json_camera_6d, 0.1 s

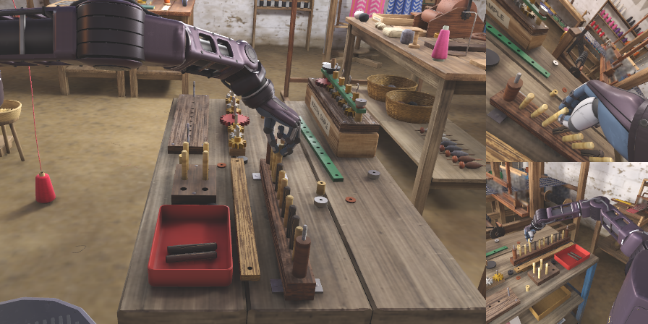R 75 -27 915, -5 90 43, 100 2 8, 3, tips 12 32 103, 20 50 106, 5 45 104, -9 35 47, -17 33 44. Base. Camera 482, 5 -90 -43
{"arm": {"position": [0.075, -0.027, 0.915], "rotation": [-0.063, -0.435, 0.898, 0.997, 0.018, 0.079], "gripper": 0.003, "thumb": [0.012, 0.032, 0.103], "index": [0.020, 0.050, 0.106], "middle": [0.005, 0.045, 0.104], "ring": [-0.009, 0.035, 0.047], "little": [-0.017, 0.033, 0.044]}, "base": [0.000, 0.000, 0.000]}

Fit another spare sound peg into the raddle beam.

{"arm": {"position": [0.075, -0.021, 0.918], "rotation": [-0.063, -0.435, 0.898, 0.997, 0.018, 0.079], "gripper": 0.000, "thumb": [0.013, 0.039, 0.101], "index": [0.019, 0.044, 0.104], "middle": [0.006, 0.043, 0.104], "ring": [-0.009, 0.036, 0.047], "little": [-0.017, 0.033, 0.044]}, "base": [0.000, 0.000, 0.000]}
